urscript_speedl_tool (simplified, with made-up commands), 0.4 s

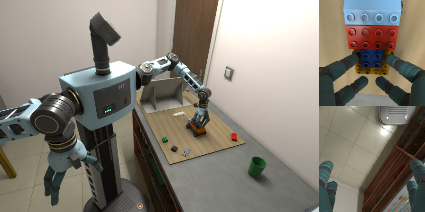R -216 449 314, 0 100 0, 64 0 76, 112, tips 19 -66 131, 19 66 131, -19 66 131, -19 -66 131. L 310 741 958, 1 99 -14, 91 5 42, 39, tips 19 28 130, 19 -28 131, -19 -13 127, -19 14 127. Base. Camera 1702, 2 53 85, 100 -4 0

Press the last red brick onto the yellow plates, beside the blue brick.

right: speedl(in_tool([0.001, 0.000, 0.000, 0.00, 0.00, 0.00]), a=5)
right: rq_move(0)
right: set_thumb([0.000, 0.000, 0.000])
right: set_index([0.000, 0.000, 0.000])
right: set_middle([0.000, 0.000, 0.000])
right: set_ring([0.000, 0.000, 0.000])
left: speedl(in_tool([-0.119, 0.087, 0.026, -0.18, -0.27, -0.41]), a=5)
left: rq_move(59)
left: set_thumb([0.000, 0.027, 0.001])
left: set_index([0.000, -0.030, 0.002])
left: set_middle([0.000, -0.049, 0.005])
left: set_ring([0.000, 0.049, 0.005])
set_base([0.000, 0.000, 0.000])
